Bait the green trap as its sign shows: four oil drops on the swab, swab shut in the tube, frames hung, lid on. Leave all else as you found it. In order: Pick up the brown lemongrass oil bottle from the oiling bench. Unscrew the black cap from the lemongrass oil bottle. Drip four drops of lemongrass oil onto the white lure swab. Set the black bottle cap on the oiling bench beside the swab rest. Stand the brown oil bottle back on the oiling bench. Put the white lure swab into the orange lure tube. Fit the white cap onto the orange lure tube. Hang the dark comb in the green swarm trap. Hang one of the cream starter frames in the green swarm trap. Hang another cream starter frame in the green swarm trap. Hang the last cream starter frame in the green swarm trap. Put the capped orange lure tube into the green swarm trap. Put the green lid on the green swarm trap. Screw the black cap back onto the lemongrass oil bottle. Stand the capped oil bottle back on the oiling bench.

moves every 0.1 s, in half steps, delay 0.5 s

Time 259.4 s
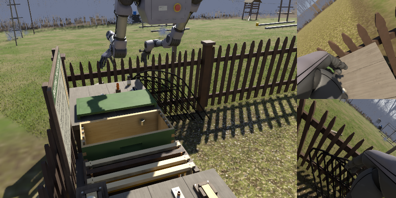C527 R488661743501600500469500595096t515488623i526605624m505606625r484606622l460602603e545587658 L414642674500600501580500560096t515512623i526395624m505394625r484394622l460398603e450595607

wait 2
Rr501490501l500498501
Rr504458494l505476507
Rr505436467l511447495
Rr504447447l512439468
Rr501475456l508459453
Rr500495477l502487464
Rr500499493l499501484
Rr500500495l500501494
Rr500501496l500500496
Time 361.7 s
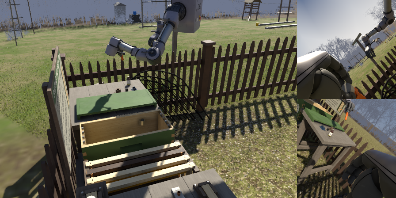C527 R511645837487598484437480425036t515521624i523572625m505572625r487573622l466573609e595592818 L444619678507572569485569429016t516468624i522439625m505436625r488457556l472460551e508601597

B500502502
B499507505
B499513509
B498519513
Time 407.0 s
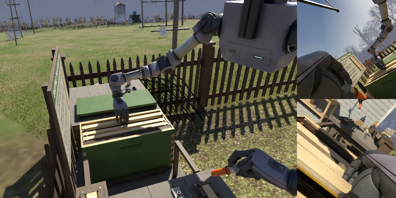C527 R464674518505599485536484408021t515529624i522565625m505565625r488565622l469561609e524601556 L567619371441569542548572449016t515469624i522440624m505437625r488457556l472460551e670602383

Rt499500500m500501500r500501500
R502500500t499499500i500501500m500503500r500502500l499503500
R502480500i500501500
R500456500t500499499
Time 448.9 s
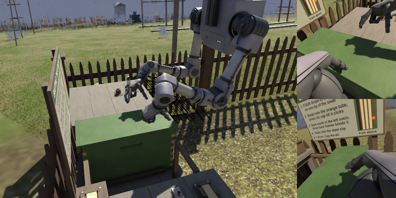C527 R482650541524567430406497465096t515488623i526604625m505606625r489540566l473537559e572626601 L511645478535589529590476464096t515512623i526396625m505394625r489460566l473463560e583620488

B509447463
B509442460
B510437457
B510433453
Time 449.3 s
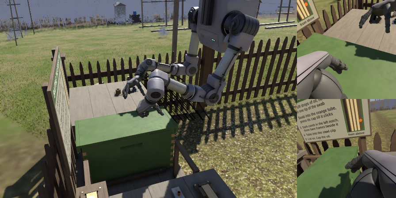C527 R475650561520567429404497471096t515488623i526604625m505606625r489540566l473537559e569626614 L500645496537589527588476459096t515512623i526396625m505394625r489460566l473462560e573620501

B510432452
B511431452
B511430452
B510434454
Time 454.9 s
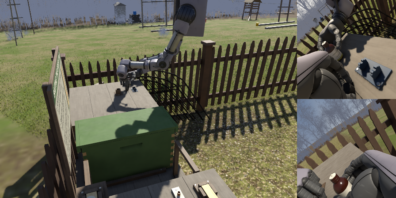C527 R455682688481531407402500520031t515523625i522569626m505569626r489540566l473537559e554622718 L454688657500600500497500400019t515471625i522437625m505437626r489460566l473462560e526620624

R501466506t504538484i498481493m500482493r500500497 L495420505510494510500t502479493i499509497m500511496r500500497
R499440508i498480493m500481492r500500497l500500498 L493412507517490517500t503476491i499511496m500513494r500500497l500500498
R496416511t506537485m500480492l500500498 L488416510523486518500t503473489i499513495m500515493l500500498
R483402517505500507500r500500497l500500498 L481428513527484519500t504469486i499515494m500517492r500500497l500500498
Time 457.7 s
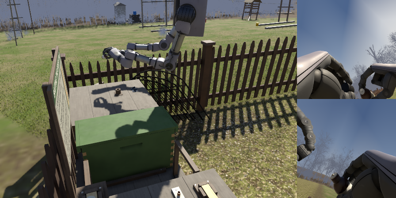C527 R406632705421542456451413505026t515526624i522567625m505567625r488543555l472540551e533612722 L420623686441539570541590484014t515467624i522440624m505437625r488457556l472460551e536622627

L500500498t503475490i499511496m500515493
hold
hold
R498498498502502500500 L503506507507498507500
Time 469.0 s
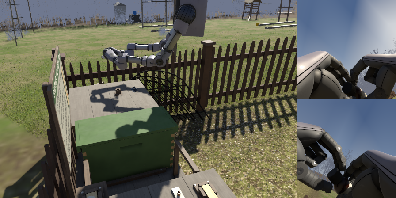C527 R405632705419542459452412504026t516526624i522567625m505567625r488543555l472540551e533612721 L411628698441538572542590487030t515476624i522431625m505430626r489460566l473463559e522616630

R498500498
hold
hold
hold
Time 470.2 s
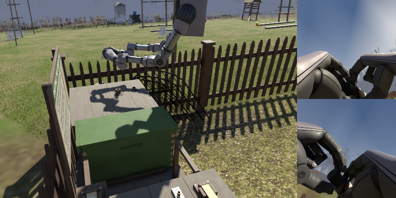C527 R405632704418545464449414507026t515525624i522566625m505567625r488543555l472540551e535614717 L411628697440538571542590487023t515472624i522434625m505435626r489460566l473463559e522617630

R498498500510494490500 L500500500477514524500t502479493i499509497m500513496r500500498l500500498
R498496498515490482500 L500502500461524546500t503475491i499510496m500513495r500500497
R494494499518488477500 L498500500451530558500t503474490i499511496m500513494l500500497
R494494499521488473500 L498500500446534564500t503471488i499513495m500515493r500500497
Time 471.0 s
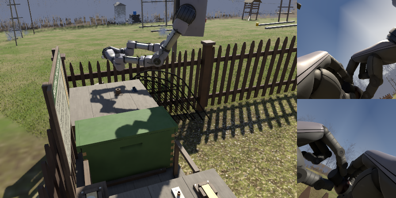C527 R405632704427557464440420495026t515525624i522566625m505567625r488543555l472540551e534613713 L411628697440537571509591460015t515469624i522438625m505439626r489460563l473463557e514613626

R496498497518490481500 L500500500457528549500t504465484r500499497l500499498
R498498500510496492500 L500500500480512521500t505464482i499517493m500519490l500499498
L502502500495502503500r500499498l500499498
L502500500r500499499
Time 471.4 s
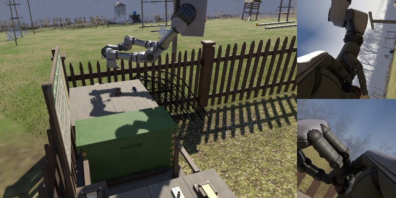C527 R405631705443576469427436476026t515525624i522566625m505567625r488543555l472540551e528608710 L411629698440537571454557432015t515468624i522439625m505439626r489460560l473463555e502605625

hold
Lr500499499l500499499
R498500500503498494500 L502500500490506512500
R496500499511494486500 L502500500472518532500
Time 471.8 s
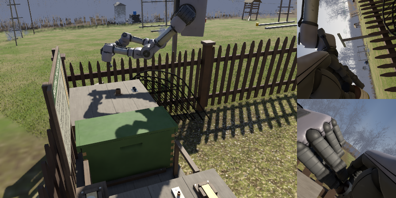C527 R405632705452583473423445468026t515525624i522566625m505567624r488543555l472540551e525606710 L411629697441537571435531430014t515468624i522439625m505439626r488459557l473462552e498601627

R496496499513494486500 L500498500472518534500
Rt506538484i499482494 L498500500485510518500
L502502498
hold
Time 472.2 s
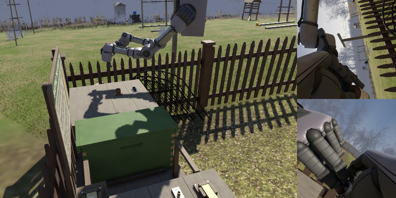C527 R405632704453584473422446467026t515525624i522566625m505567624r488543555l472540551e524605710 L411629697440537571433527430014t515468624i522439625m505439626r488458556l472461551e498601628

hold
R498500500505496495500 L500500500490506512500t502464483r500499500l500499500
R496500497510492488500 L502502500474516530500
R496496499510494488500 L500500502474516530500
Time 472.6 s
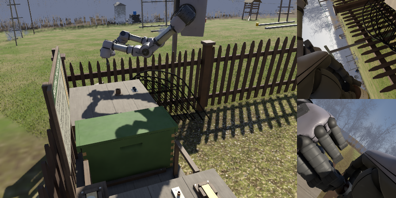C527 R405632705459588477420453462026t515525624i522566625m505566624r488543555l472540551e522603710 L411629697441537572425507434014t516468624i522438625m505439625r488458556l472461551e497599630

L500498500485508516500
Rm500483494 L502500498
hold
hold
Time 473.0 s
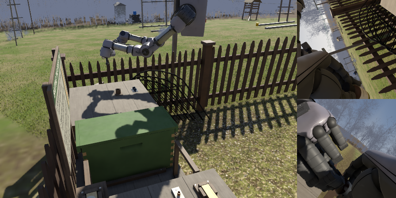C527 R405632704463591479420458458026t516525624i522565625m505566624r488543555l472540551e519601710 L411629697441537572421493439014t516468624i522438625m505439625r488457556l472460551e497598632

R496498499505498495500 L500500500490506512500
R496498497510494488500 L500502500474516530500
R496496499510494488500 L500500500474516532500
hold
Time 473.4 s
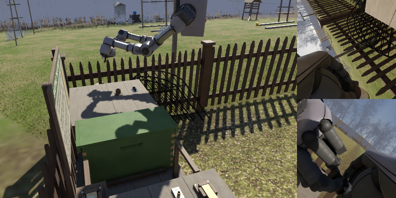C527 R405631704466592480419460457026t516524625i522565625m505566624r488543555l472540551e519600710 L411629697441537571420484442014t516468624i522438625m505439625r488457556l472460551e497598633

R500500500503500496500t503540483 L502502500495502505500t498464482i499518493m500517492
hold
L498500500t498465484i499517493m500515492
Lt498482494i499508497m500507496
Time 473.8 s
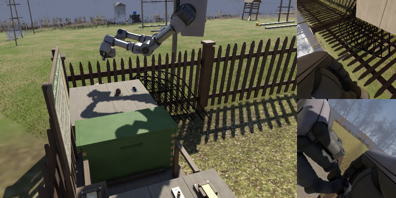C527 R405631704472594483418467452026t517524625i522565625m505565624r488543555l472540551e516597710 L411628697441537572420465452014t519468624i522438625m505440625r488457556l472460551e498597636

Lt500501500i500501500m500500499
Li500499500m500499500
R500498500
Lt499500500i500499500m500498500
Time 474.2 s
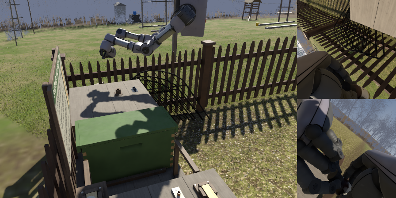C527 R405632704473595484418468452026t516524625i522565625m505565624r488543555l472540551e515596710 L411629698441537572420463453014t519468624i522438625m505441625r488457556l472460551e498597637

Lt499500500i500498500
Lt499505499i501495500m500494499r500501501l500500501
Lt497508499i501491500m500489500r500502505l500501504
Lt496509499i501491500m500489500r500503507
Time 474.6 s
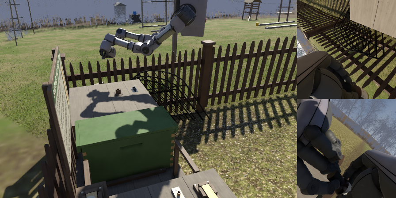C527 R405631704473595484418469452026t516524625i522565625m505565624r488543555l472540551e515596710 L411629697441537571420463453018t520471625i522437625m505439625r488457556l472460551e498597637

Lt496505500i500495500m500494500r500502507l500501504
Lt498501500m500499500r500501505l500501504
Rt503539483m500483492 Lr500500503l500501504
Lr500500502l500501503
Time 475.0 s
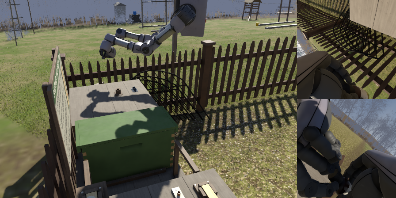C527 R405631704473595485418469452026t516525624i522566625m505566625r488543555l472540551e515596710 L411629697441537571420462453027t519475624i522432625m505433625r488458557l472460552e498597637

Ll500501502
L505498495
L510494490
L518490479
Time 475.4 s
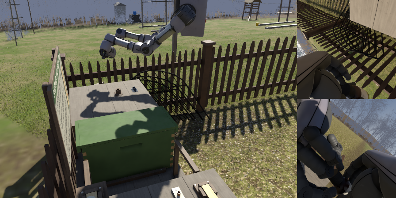C527 R405631704473595485418469452026t515525624i522566625m505566625r488543555l472540551e515596710 L411629697441537571420462453037t516479624i523427625m505428625r489460565l473462558e498597637

L528482466
L526484470
L513494486
hold
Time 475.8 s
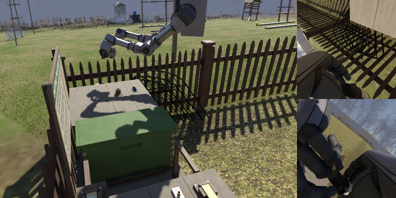C527 R405631704473595485418469452026t514525624i522566625m505567625r488543555l472540551e515596710 L412628696440537571420462453037t516479624i523427625m505428625r489460566l473462559e499599636

Rt506538484m500481492
hold
R511512498494502497500 L506490491
R527532497485508491500 L515476474
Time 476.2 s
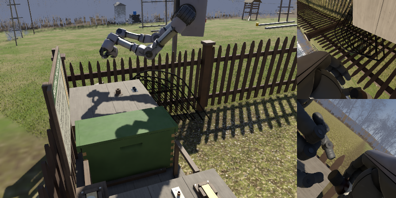C527 R405632704473595485418469452026t514525624i522566625m505567625r488543555l472540551e515596710 L416626691440537571420462453037t516479624i523427625m505428625r489460566l473462559e504604634

R541550497476514486500 L529466460500500498500
R551558497473516483500 L541456450
R555558501471516483500 L543456453
R558558504471516481500 L537466462
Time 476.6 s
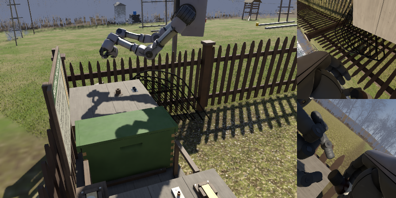C527 R405632704474595483417469453026t514525624i522566625m505567625r488543555l472540551e516597710 L417625690440537571420462453037t516479624i523427625m505428625r489460566l473462559e504604633

R559556510473518481500 L526480478
R561552513473516483500 L510492492
R561552513471516483500
R565552513471516481500
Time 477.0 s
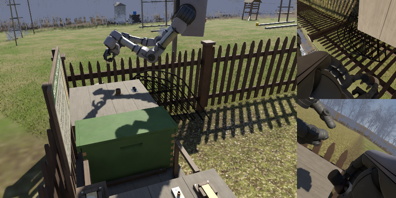C527 R416644703482593467410471468026t515525624i522566625m505567625r488543555l472540551e524605710 L424616680440537571420463453037t516479624i523427625m505428625r489460566l473462559e509610627

R565548511473516483500
R567548510471516483500
R564544503471514483500
R564542495470514485500
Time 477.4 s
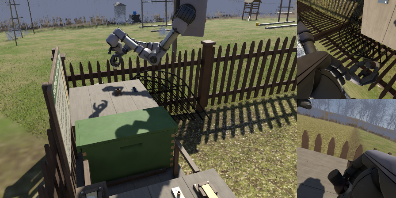C527 R430655705489586450403479486026t514525624i522566625m505567625r488543555l472540551e536614713 L427613678441537571420463453037t516479624i523427625m505428625r489460566l473462559e510611625

R556538481470514487500
R551534464468514488500
R536522447467514492500
R520512430467516494500
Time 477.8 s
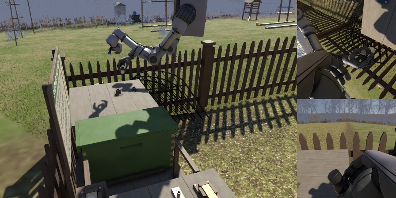C527 R444665705493574433400491501026t514525624i522566625m505567625r488543555l472540551e549621716 L427614678441537571420463453037t516479624i523427625m505428625r489460566l473462559e510611625

R505512436472514499500
R495520459477510502500
R492530486487506504500
R496538497t506537485m500482492
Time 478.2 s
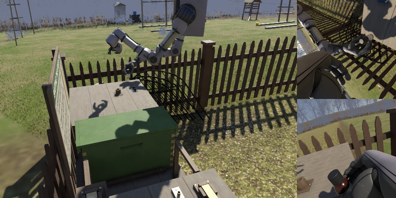C527 R455671698490557419401500512026t514525624i522566625m505567625r488543555l472540551e559624714 L427614678441537571420463453037t516479624i523427625m505428625r489460566l473462559e510611625

R500538500t503518495i499491498m500491497
R500528500502500498500t499500500i500500501m500499500
R500516502t499499500i500501500m500501500
hold
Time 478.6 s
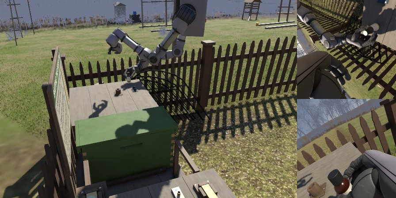C527 R454675688483543411402502520026t514525624i522566625m505567625r488543555l472540551e560624711 L427614678441537571420463453037t516479624i523427625m505428625r489460566l473462559e510611625

Rt500500499i500501499m500501499
Ri500502500m500502500
Rt500496500i501505500m500505500r500500501l500500501
Rt501493500i501508500m500509500r500499505l500499504
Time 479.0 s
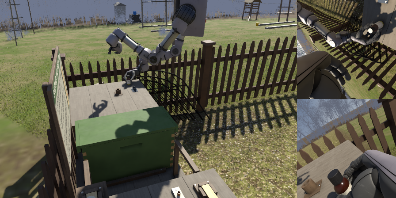C527 R454681688483543411402503520030t514522625i522567626m505568625r488543555l472540551e557623713 L427614678441537571420463453037t516479624i523427625m505428625r489460566l473462559e510611625

R501498508t501491500i501509500m500510500l501498505
R504496521t500495500m500506500r500499505l501498506
R509486540m500502500r500499505
R510474557r500499505l500500503
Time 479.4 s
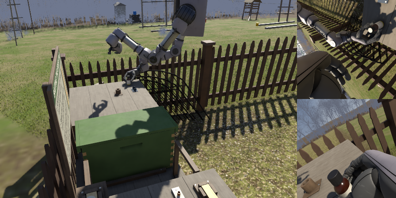C527 R454681688483543411402503520033t514522624i522569626m505570625r488543555l472540551e557623713 L427614678441537571420463453037t516479624i523427625m505428625r489460566l473462559e510611625

R510456557500498500500t500501500r500499504l500500502
R508434548500496502500
R505422529504496503500
R503416517512498502500r500500501
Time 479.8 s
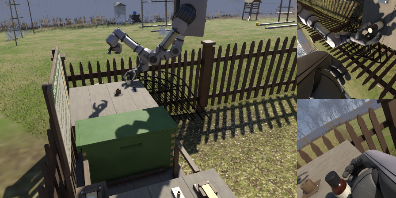C527 R455680692483543412402503520049t515514624i523578626m505579625r488541562l473538557e559624715 L427614678441537571420463453037t516479624i523427625m505428625r489460566l473462559e510611625

R503424507514500500500
R500438500512502500500
R500462500508502499500
R500482500
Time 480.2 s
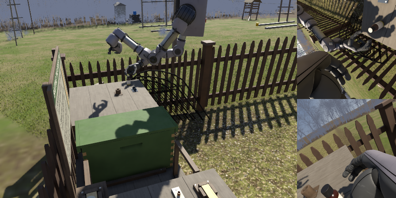C527 R457667703484544412402501519049t515515624i523578626m505579625r489540565l473538559e565625720 L427614678441537571420463453037t516479624i523427625m505428625r489460566l473462559e510611625

hold
R500500500500500500500
hold
hold
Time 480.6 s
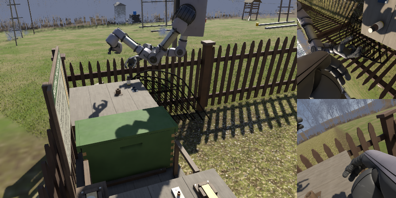C527 R457654704483552417402500520049t515515624i523578626m505579625r489540566l473538559e567626715 L427614678441537571420463453037t516479624i523427625m505428625r489460566l473462559e510611625

hold
hold
hold
hold
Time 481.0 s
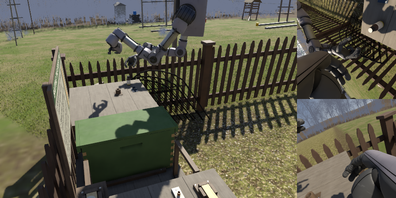C527 R458654704483553417402500520049t515515624i523578626m505579625r489540566l473538559e567626715 L427614678441537571420463453037t516479624i523427625m505428625r489460566l473462559e510611625

hold
hold
hold
hold
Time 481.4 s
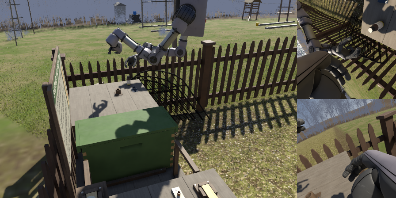C527 R458654704483553417402500520049t515515624i523578626m505579625r489540566l473538559e567626715 L427614678441537571420463453037t516479624i523427625m505428625r489460566l473462559e510611625

done
